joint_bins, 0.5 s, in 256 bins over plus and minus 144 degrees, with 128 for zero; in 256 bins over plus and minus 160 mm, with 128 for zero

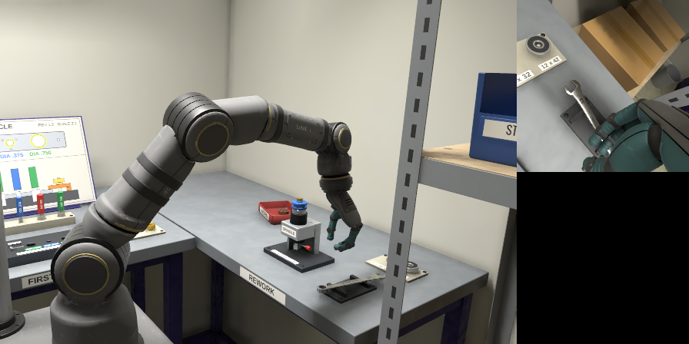R joints 29 31 33 77 -29 74 94, 543 -59 98, 1 43 -90, 9 -90 -43, 12, tips 13 26 105, 20 50 106, 5 52 105. Torso joints 526. Base. Camera -156 -685 466, 60 77 -24, 80 -60 4

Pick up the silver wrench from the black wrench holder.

133 132 126 126 134 127 129 31 128 130 128 128 128 127 128 126 128 128 128 128 128
